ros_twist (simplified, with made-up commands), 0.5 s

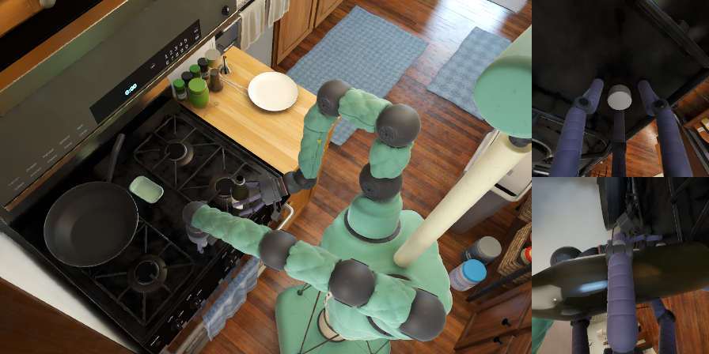R 427 -283 158, 96 17 -22, -10 -53 -84, 79. L 553 -217 12, 0 0 -100, -96 -29 0, 51. Camera 454 335 1485, -9 -47 -88, -99 13 3

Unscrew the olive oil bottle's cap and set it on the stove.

right_twist: {linear: {x: 0.000, y: 0.000, z: 0.000}, angular: {x: 0.00, y: 0.00, z: 0.00}}
right_gripper: {position: 0.070}
left_twist: {linear: {x: 0.000, y: 0.000, z: 0.000}, angular: {x: 0.00, y: 0.00, z: 0.00}}
left_gripper: {position: 0.051}
